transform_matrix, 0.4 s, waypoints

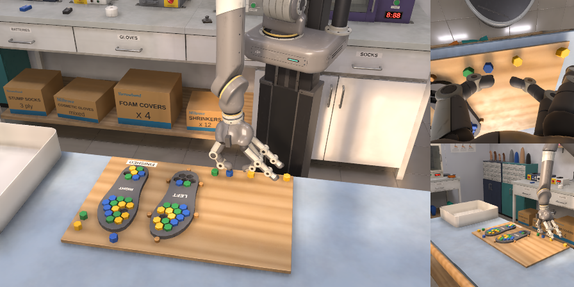R 444 57 56, -3 12 -99, -21 97 12, 29, tips 0 -27 158, 30 125 157, 0 25 160, -30 122 159. Base. Camera 1385 535 862, -71 -42 -56, -52 86 1
matrix: -0.977 -0.212 -0.025 0.444 -0.213 0.970 0.120 0.057 -0.001 0.123 -0.992 0.056; gripper: 0.029; thumb: 0.000 -0.027 0.158; index: 0.030 0.125 0.157; middle: 0.000 0.025 0.160; ring: -0.030 0.122 0.159
base: 0.000 0.000 0.000

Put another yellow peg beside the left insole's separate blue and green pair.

matrix: -0.989 -0.149 -0.023 0.412 -0.151 0.979 0.135 0.087 0.002 0.137 -0.991 0.046; middle: 0.000 0.024 0.160; ring: -0.030 0.126 0.156
